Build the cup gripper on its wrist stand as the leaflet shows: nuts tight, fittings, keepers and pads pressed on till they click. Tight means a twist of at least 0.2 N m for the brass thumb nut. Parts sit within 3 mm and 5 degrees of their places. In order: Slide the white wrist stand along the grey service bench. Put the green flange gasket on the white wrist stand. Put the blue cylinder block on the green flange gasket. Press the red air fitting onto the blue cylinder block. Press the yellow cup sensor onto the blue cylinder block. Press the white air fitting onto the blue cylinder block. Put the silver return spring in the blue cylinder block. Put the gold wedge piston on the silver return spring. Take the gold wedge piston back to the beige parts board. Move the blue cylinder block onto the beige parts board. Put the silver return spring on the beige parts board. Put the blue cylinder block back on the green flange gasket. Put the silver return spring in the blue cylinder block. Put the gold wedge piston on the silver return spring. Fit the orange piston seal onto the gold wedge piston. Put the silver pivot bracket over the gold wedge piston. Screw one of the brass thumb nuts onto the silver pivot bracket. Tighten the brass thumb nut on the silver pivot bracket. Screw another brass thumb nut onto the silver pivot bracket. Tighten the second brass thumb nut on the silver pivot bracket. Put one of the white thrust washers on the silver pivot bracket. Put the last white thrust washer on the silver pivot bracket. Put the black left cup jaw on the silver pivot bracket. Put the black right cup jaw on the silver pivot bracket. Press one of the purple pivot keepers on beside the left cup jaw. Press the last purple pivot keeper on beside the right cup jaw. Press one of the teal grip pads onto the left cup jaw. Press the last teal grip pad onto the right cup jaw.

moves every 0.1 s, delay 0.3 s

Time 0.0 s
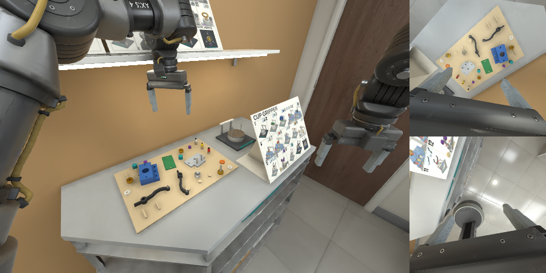C531 R594571332500600500598500478110e617500275 L471547375500600500402500522110e448489315 E512531

hold
L503505498
L509512495e489500501
L518522490e484499502
L526531485e483503505
L532537482e486509511
L534540482e492515515
L533539483e498517516
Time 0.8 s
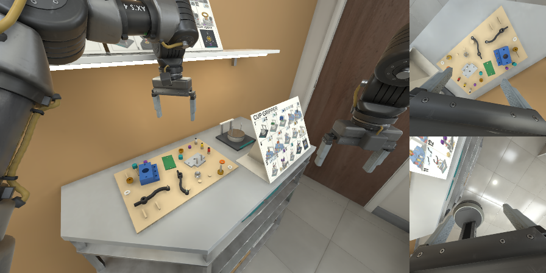C531 R595571332500600500598500478110e618500275 L476554372500600500402500522110e445489316 E512531

L532539483e503518515
L527532485
L521524488
L513516492
L508510496
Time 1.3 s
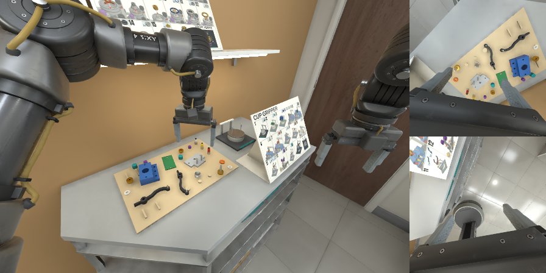C531 R594571332500600500598500478110e617500275 L493575363500600500402500522110e443497324 E512531

L503505498
hold
hold
hold
R500498500 L500498500
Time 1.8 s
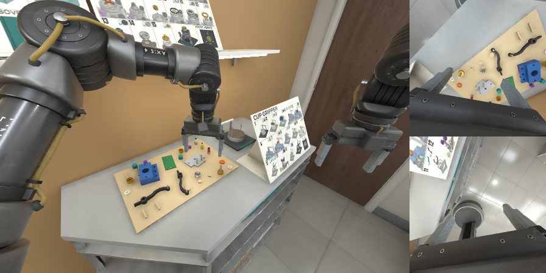C531 R595571332500600500598500478110e617500275 L497580360500600500402500522110e445500326 E512531

R500493500e500493500 L500493500e500493500
R500486500e500486500 L500486500e500486500
R499480499e500480500 L500480500e500480500
R499475499e499477499 L500475499e500477499
R500473500e498476499 L500473499e501475498
R500475500e499477500 L500475500e500477499
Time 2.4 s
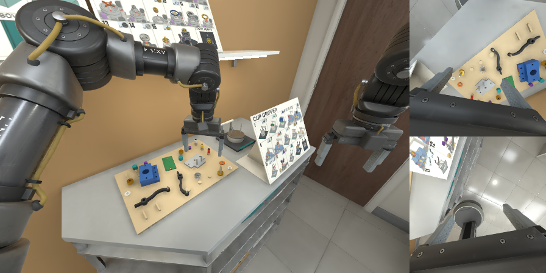C531 R595571332500600500598500478110e617498275 L497580360500600500402500522110e445499326 E512531

R500476500e500478500 L500476500e500477499
R500477500e500477500 L500477500e500477500
R500478500e500477500 L500478500e500477500
R500478499e500477500 L499478500e500478501
R500478500e501478500 L499479500e500478501
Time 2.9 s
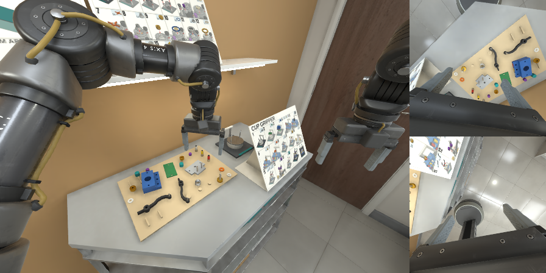C531 R594569332500600500598500478110e617499275 L497578360500600500402500522110e445499325 E512531

R500476500e500477500 L500476500e500477500
R500477500e500477500 L500477500e500477500
R499477500e500477500 L500477500e500477500
R499478500e500477500 L500478499e500477500
R500480500e501479500 L500480499e499479501
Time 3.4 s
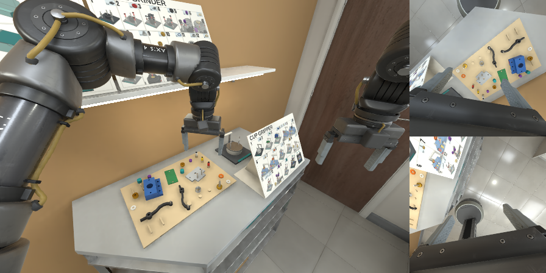C531 R595569332500600500598500478110e617499275 L497578361500600500402500522110e445499325 E512531

R500485499e503483501 L500485500e499482502
R500492500e503490501 L500492500e499490502
hold
hold
hold
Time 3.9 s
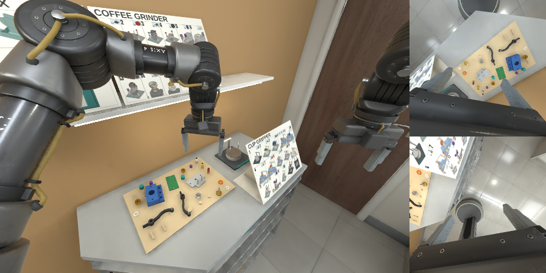C531 R594570332500600500598500478110e617500275 L497579360500600500402500522110e445500326 E512531

R500499499
hold
B500500499
B500500495
B500500487
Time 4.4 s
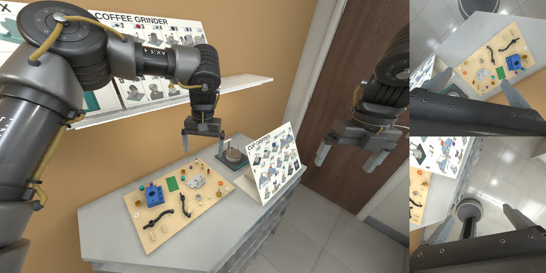C531 R595571332500600500598500478110e618500275 L497580360500600500402500522110e445500326 E512531

B500500478
B500500469
L502499499 B500500462
R502500498 B500500455
B500500449
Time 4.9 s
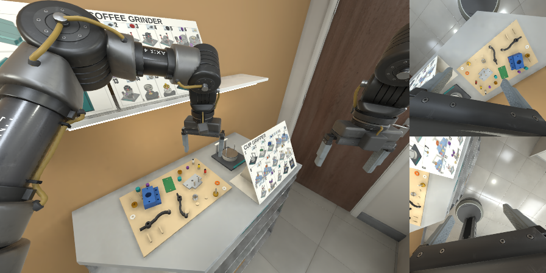C531 R595571332500600500598500478110e619500273 L497580360500600500402500522110e447500326 E512531

L501500500 B500500443
B500500437
B500500431
B500500427
B500500424
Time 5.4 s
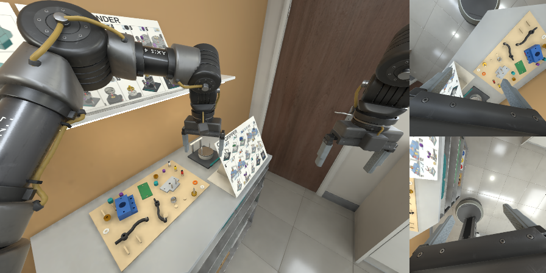C531 R595571332500600500598500478110e618500275 L498580360500600500402500522110e445500326 E512531

R501499499 B500500422
L500499499 B500500420
B500500418
B500500418
B500500421
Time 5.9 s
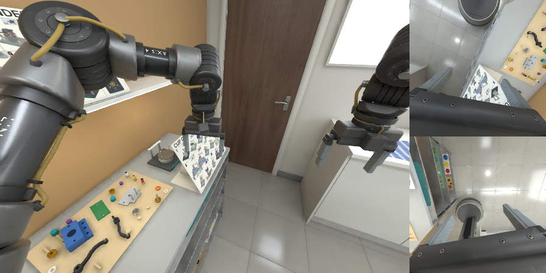C531 R595571332500600500598500478110e619500271 L498580360500600500402500522110e449500327 E512531

B500500421
B500500424
B500500427
B500500432
B500500437
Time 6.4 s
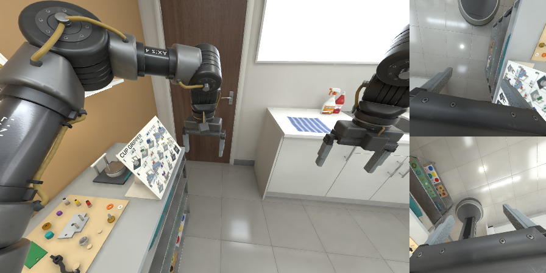C531 R595571332500600500598500478110e618500275 L498580360500600500402500522110e445500326 E512531

B500500441
B500500448
L498500500 B500500455
R498500500 B500500462
B500500469
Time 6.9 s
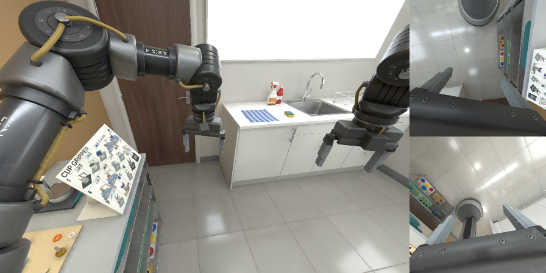C531 R595571332500600500598500478110e618500275 L498580360500600500402500522110e445500326 E512531

B500500478
B500500486
R498499501 L498500500 B500500494
B503500501
B509500507
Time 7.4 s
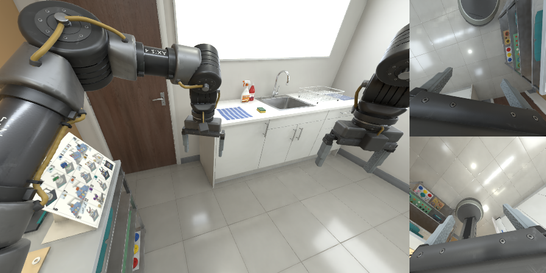C531 R595571332500600500598500478110e618500275 L498580361500600500402500522110e445500326 E512531

B516500513
B523500519
B530501524
R500502504 L499501503 B536501528
R498501503 L498501502 B542501531
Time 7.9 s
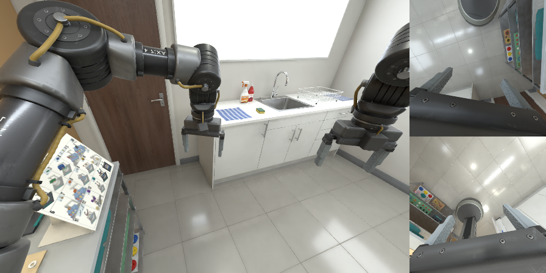C531 R594571332500600500598500478110e618500276 L497580361500600500402500522110e445500327 E512531

B547501535
B552502540
B556502543
B560503545
B563503547
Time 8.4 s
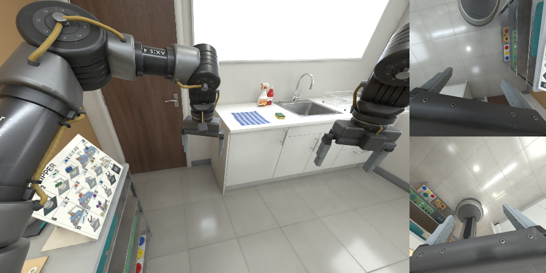C531 R594571332500600500598500478110e617500276 L497580361500600500402500522110e445500327 E512531

B565503548
B567503550
B568503551
L498500500 B568503551
B567503551
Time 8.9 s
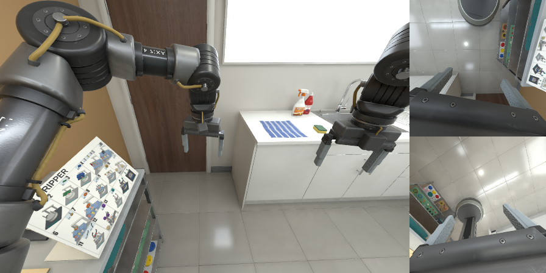C531 R594571332500600500598500478110e617500282 L497580360500600500402500522110e443500329 E512531

B567503551
R498499500 B565503549
B562503547
B559503544
B555503541
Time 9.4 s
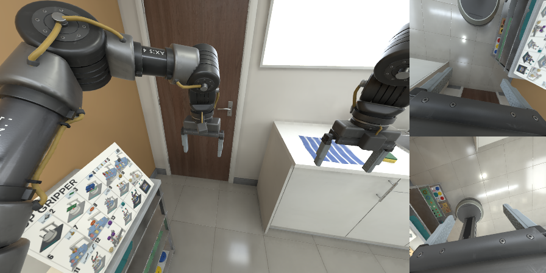C531 R594571332500600500598500478110e617500281 L497580360500600500402500522110e443500328 E512531

B550502537
R500499498 B545502531
L500498497 B540502529
B533501524
L500499498 B528501519
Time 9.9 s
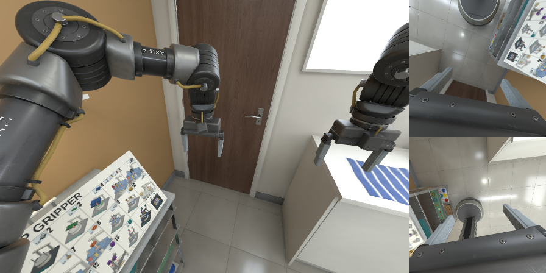C531 R594571332500600500598500478110e617500275 L497580360500600500402500522110e444500325 E512531

B521501515
R500499497 L501499498 B513501511
B506501505
B502501505
L500498496 B500501513
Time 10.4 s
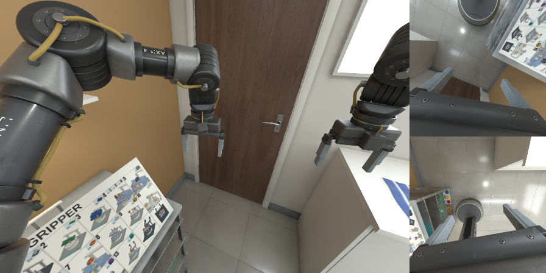C531 R594571332500600500598500478110e617500275 L497580360500600500402500522110e445500325 E512531

B499501525
B500501537
L496501502 B500501547
R496500502 L496501502 B500501555
B500501563
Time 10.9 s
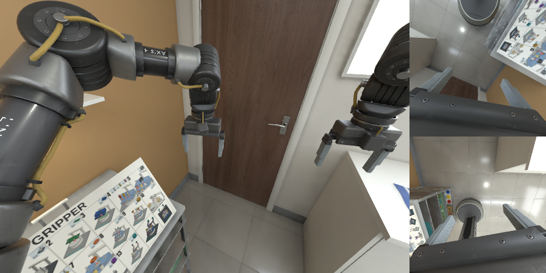C531 R594571332500600500598500478110e616500278 L497580361500600500402500522110e442500326 E512531

R499499499 B500501569
L499499499 B499501573
B499501575
B500501577
B500501576
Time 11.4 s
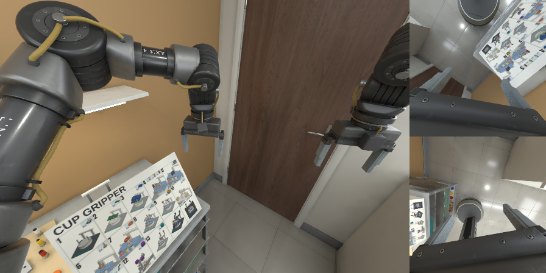C531 R594571332500600500598500478110e617500275 L497580360500600500402500522110e444500326 E512531

B499501572
B499501568
B499501564
B499501555
B499501546
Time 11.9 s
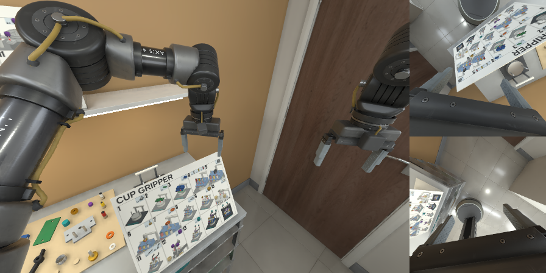C531 R594571332500600500598500478110e618500275 L497580360500600500402500522110e445500325 E512531

L502500499 B499501537
B499501525
R502500498 B500501514
R503500498 L503499499
hold
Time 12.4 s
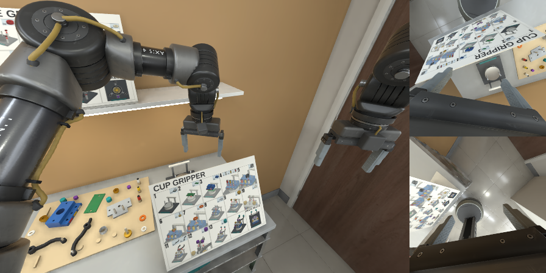C531 R594571332500600500598500478110e618500275 L497580360500600500402500522110e445500326 E512531

hold
hold
hold
hold
hold
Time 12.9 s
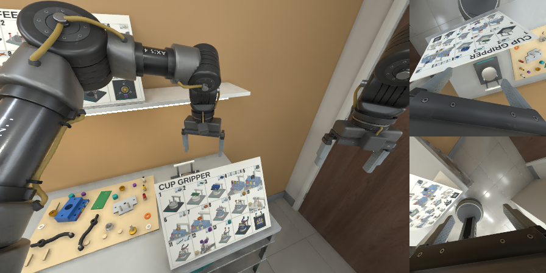C531 R594571332500600500598500478110e617500275 L497580360500600500402500522110e445500326 E512531

L500500500
hold
hold
hold
B500500500 E507503
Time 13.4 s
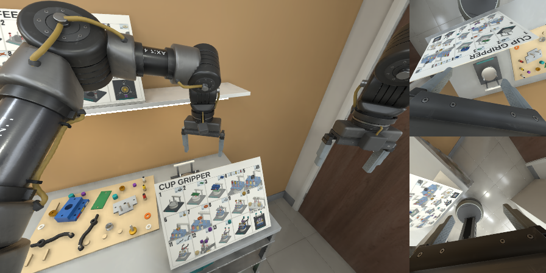C531 R594571332500600500598500478110e618500275 L497580360500600500402500522110e445500326 E512531

E530512
E562525
E590537
E601541
E591537
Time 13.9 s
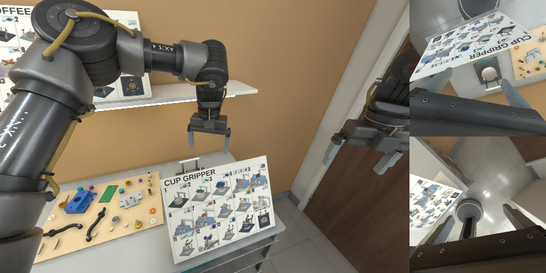C534 R605570321500600500595500468110e622499262 L511579360500600500405500532110e455499332 E518534

E562525
hold
hold
hold
hold
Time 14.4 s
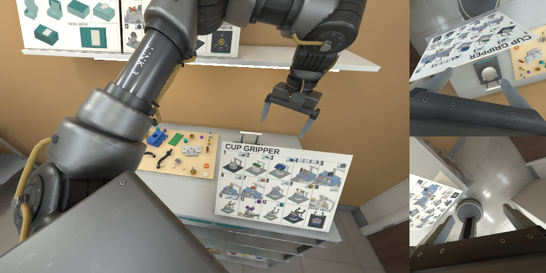C544 R633567271500600500573500431110e623496210 L564576345500600500427500569110e501496342 E543544

hold
hold
L494504506500506500500
L488510513501513501500
L481516522501521501500
L476520528502527501500
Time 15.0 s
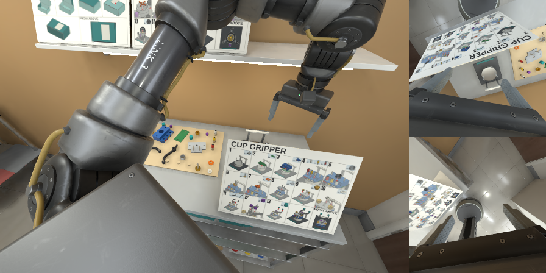C544 R633567269500600500572500430110e623496209 L564577345500600500430500571110e502496343 E544544

L473523532502530500500
L474524531502530500500e479511521
L477524529502530501500e482514520
L481526527502530501500e485517519
L486530524503529500500e488521519
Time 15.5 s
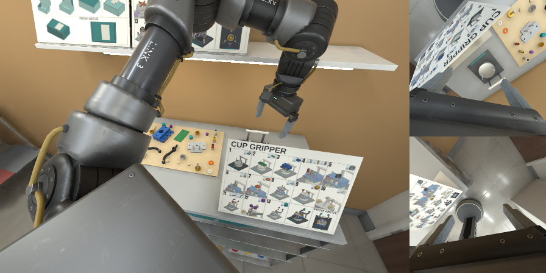C544 R633567269500600500572500430110e623496208 L554586357500600503464497593110e495498349 E544544

L492535522503526500500e493528520
L500544519504519500500e503535518
L507552516504511500500
L515555511504507500500e520544510
L522556508504506500500
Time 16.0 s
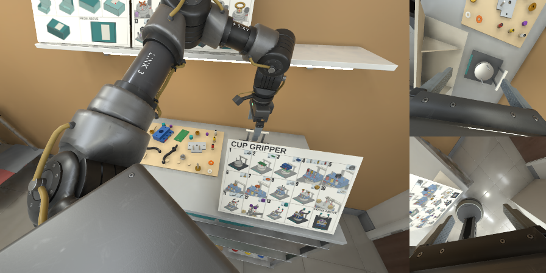C544 R633567269500600500572500430110e623496209 L548604371501600508515492599110e489512361 E544544

L525555508504506500500
L525550510504507499500
L520536509502515499500
L514521507499523500500e509521499
L510511506496528501500e503517501
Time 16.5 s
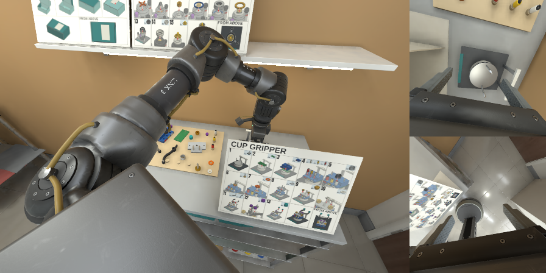C544 R633567269500600500572500430110e623496209 L557631376502599513527487595110e501534363 E544544

L508509505496530501500e504515500
L507509505496531502500e506513498
L507508506496530503500e509513496
L507508507497530503500e514514492
L507506507498529503500e516514490
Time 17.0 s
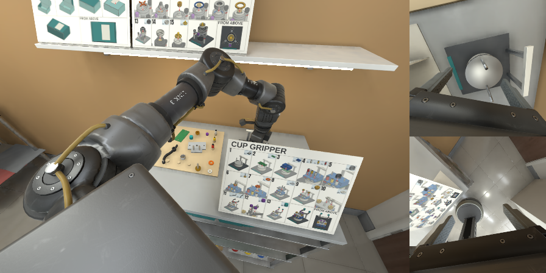C544 R633567269500600500572500430110e623496208 L563639379505600507564491576110e505541362 E544544

L505505505498523503500e516512490
L503504504499517502500e512510492
L501503503499511502500
L501501502500506501500
hold
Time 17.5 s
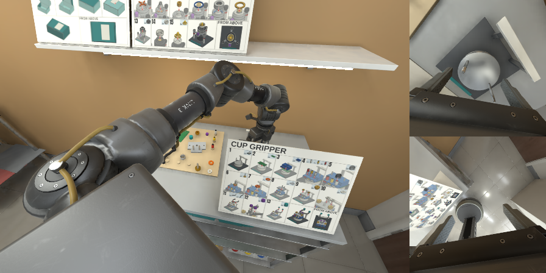C544 R633567269500600500572500430110e623496209 L565642382501600500592499539110e511548358 E544544

hold
hold
L500505500500501500500
L500511500
L500515499
L500514500
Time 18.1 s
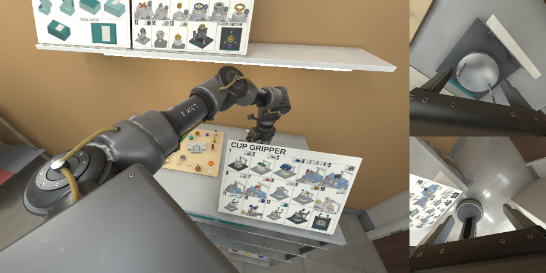C544 R633568269500600500572500430110e623497208 L566644383500600500595500532110e514551356 E544544

L500511500
L500507501
hold
hold
hold
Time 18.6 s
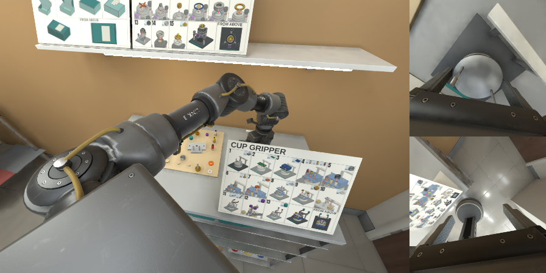C544 R633568269500600500572500430110e623497208 L566650383500600500595500531110e515555355 E544544

L499500500500500500460
L499500500500500500460
L500500499500500500460
L500500499500500500460
L500500499500500500490
L500500499500500500490
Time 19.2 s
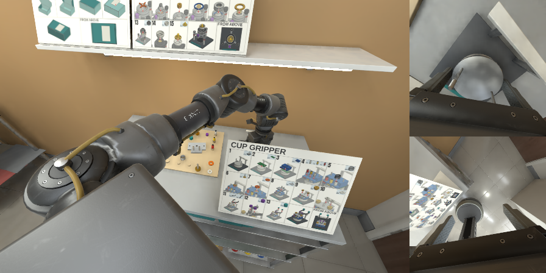C544 R633568269500600500572500430110e623497208 L566651383500600500595500531101e515556355 E544544

L500500499500500500490
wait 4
L495500498
L489500496
L479500492
L469500488
R494497498 L459499486
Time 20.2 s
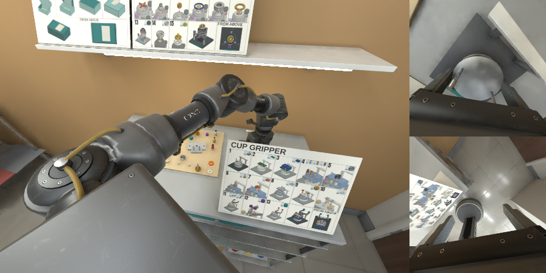C544 R633568269500600500572500430110e623497208 L565651382500600500595500531101e513555356 E544544

R493496499 L454499487499498501500
L456499488
L462498490
L471498492
L480498495
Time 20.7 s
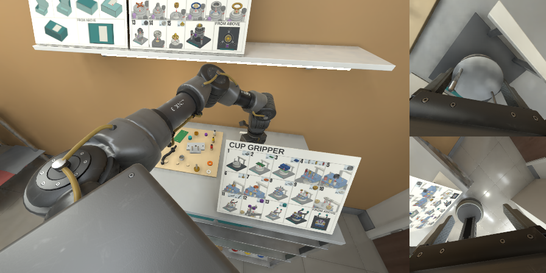C544 R633569269499600500572500430110e622496208 L555651378502600501595498530101e499552365 E544544

R497498497 L491497498
R498498496 L499498500
L500498500
L500498501500499501514
R500501499 L500498500500499501500
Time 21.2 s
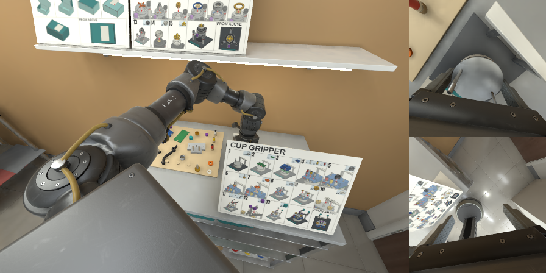C544 R633568269500600500572500430110e622496208 L547651376502600500595498530100e492551369 E544544

hold
L501498500
L501498500
hold
R501500500
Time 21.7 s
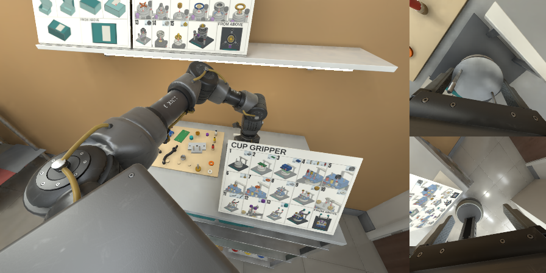C544 R633568269500600500572500430110e624497208 L548651377501600500595499530100e495551368 E544544

R500500501 L498500501
hold
hold
hold
hold
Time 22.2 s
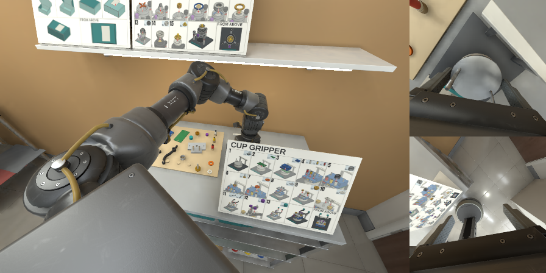C544 R633568269500600500572500430110e623497208 L548651377500600500595500531110e495551368 E544544

L500490500
L499481500
L493476501500498500500
L483480502500496500500
L469485505500493500500
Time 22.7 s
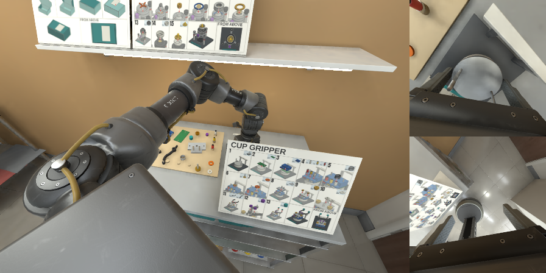C544 R633568269500600500572500430110e623497208 L548650377500600500595500531110e495550368 E544544

L458491507500490500500
L457494508499490500500
L464494507499491500500
L474491505500494500500
L480489505500495501500
